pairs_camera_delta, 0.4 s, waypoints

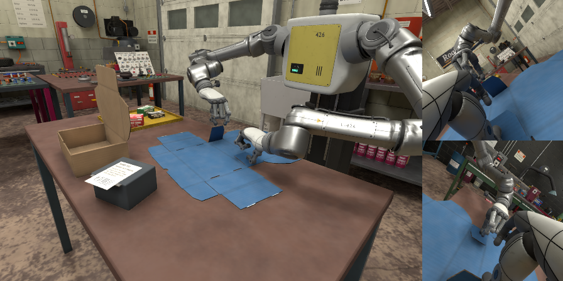R 37 -62 917, 12 98 16, 49 8 -87, 31, tips 14 17 124, 17 81 123, 6 47 80, -11 43 72. L 117 40 846, -31 59 74, 44 78 -44, 24, tips 15 -24 122, 17 -81 123, 6 -47 80, -11 -44 72. Base. Camera 383, 1 -93 -38

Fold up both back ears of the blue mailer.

R: position x=-57 y=+0 z=-49 rotation rx=+8.0 ry=+19.2 rz=+10.7 grip=-4 thumb thumb_x=+1 thumb_y=+4 thumb_z=-2 index index_x=+0 index_y=+0 index_z=+0 middle middle_x=+0 middle_y=+0 middle_z=+1 ring ring_x=+0 ring_y=+1 ring_z=-1 | L: position x=+2 y=-11 z=-8 rotation rx=-3.1 ry=+0.9 rz=-2.2 grip=+9 thumb thumb_x=-1 thumb_y=+10 thumb_z=+1 middle middle_x=+0 middle_y=+0 middle_z=+0 ring ring_x=+0 ring_y=+0 ring_z=+0 | base forward=+0 left=+0 turn_left=+0.0
